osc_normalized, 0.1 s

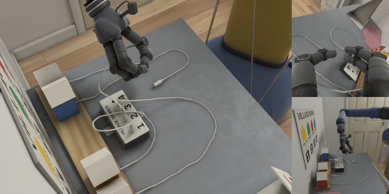R 663 -196 94, 22 75 -62, 91 8 41, 19, tips 0 -22 159, 15 20 160, -15 20 160. Camera 1107 56 813, -45 -25 -86, -47 88 -1

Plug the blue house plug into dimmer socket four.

[-0.028, 0.012, -0.004, -0.078, -0.009, 0.077, 0.75, 0.000, 0.000, 0.000, 0.000, 0.000, 0.000, 0.000, 0.000, 0.000]
